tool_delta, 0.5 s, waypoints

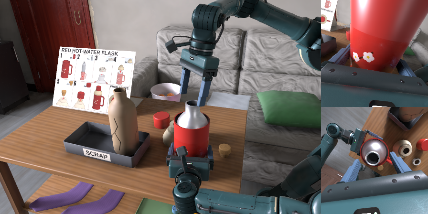R 77 319 638, -17 98 -9, -47 0 89, 79. L 78 505 637, 16 6 99, 99 1 -16, 105. Base. Camera 596, -2 48 88, 100 4 0

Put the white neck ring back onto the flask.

R402657493490491567501 L500500500500500500490 B500500500
